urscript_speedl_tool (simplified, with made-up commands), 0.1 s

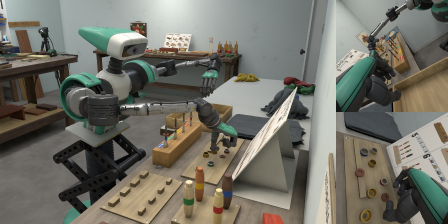R 209 488 993, 2 100 1, 92 -2 39, 20, tips 17 22 107, 17 71 108, 6 43 74, -10 40 66, -21 39 60. L 182 375 1399, -13 94 -32, 35 34 87, 34, tips 15 -22 125, 21 -71 125, 4 -71 126, -12 -72 122, -27 -74 109. Base. Camera 524, 0 32 95, 100 0 0

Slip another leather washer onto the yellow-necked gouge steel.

right: speedl(in_tool([-0.001, 0.001, 0.043, 0.00, 0.00, 0.00]), a=5)
right: rq_move(202)
right: set_thumb([0.000, 0.000, 0.000])
right: set_index([0.000, 0.000, 0.000])
right: set_middle([0.000, 0.000, 0.000])
right: set_ring([0.000, 0.000, 0.000])
right: set_little([0.000, 0.000, 0.000])
left: speedl(in_tool([0.000, 0.000, 0.000, 0.00, 0.00, 0.00]), a=5)
left: rq_move(164)
left: set_thumb([0.000, 0.000, 0.000])
left: set_index([0.000, 0.000, 0.000])
left: set_middle([0.000, 0.000, 0.000])
left: set_ring([0.000, 0.000, 0.000])
left: set_little([0.000, 0.000, 0.000])
set_base([0.000, 0.000, 0.00])
